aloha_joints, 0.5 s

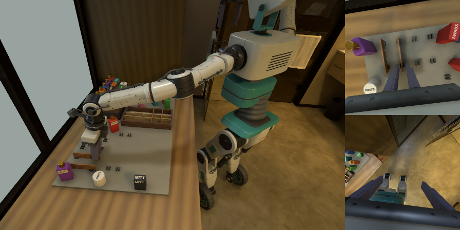R joints 152 20 -113 86 -34 99 -122, 362 -87 442, 0 0 -100, 0 -100 0, 128. L joints 90 109 -110 50 104 -66 -7, 112 835 43, 9 12 -99, 81 -59 0, 22. Torso joints 355. Base. Camera -470 880 664, 64 -47 -61, -55 -83 6
[1.573, 1.910, -1.915, 0.877, 1.814, -1.160, -0.126, 0.17, 2.654, 0.349, -1.976, 1.498, -0.589, 1.724, -2.133, 1.00, 0.355, 0.000, 0.000, 0.000]

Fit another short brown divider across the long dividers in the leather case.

[1.587, 1.902, -1.947, 0.863, 1.831, -1.146, -0.145, 0.00, 2.654, 0.349, -1.976, 1.498, -0.589, 1.724, -2.133, 1.00, 0.355, 0.000, 0.000, 0.000]
